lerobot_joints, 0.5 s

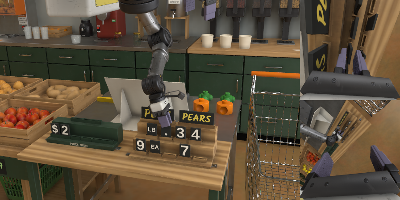R joints 79 34 -72 115 -90 89 31, 450 -70 620, -1 27 -96, 75 -63 -19, 94. L joints 24 25 -91 95 5 -69 -90, 292 70 143, 32 0 -95, 0 -100 0, 20. Torso joints 723. Camera 666 -1267 741, -30 89 -34, 95 31 -3
{"right_j1.pos": 78.7, "right_j2.pos": 34.3, "right_j3.pos": -71.8, "right_j4.pos": 115.3, "right_j5.pos": -89.8, "right_j6.pos": 89.1, "right_j7.pos": 30.7, "right_grip.pos": 100, "left_j1.pos": 24.3, "left_j2.pos": 25.2, "left_j3.pos": -91.4, "left_j4.pos": 94.8, "left_j5.pos": 5.1, "left_j6.pos": -69.4, "left_j7.pos": -90.5, "left_grip.pos": 22, "t1.pos": 722.8}

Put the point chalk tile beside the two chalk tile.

{"right_j1.pos": 78.7, "right_j2.pos": 34.3, "right_j3.pos": -71.8, "right_j4.pos": 115.4, "right_j5.pos": -89.8, "right_j6.pos": 89.1, "right_j7.pos": 30.7, "right_grip.pos": 100, "left_j1.pos": 23.2, "left_j2.pos": 23.2, "left_j3.pos": -91.8, "left_j4.pos": 88.5, "left_j5.pos": 3.9, "left_j6.pos": -65.0, "left_j7.pos": -90.0, "left_grip.pos": 22, "t1.pos": 722.9}
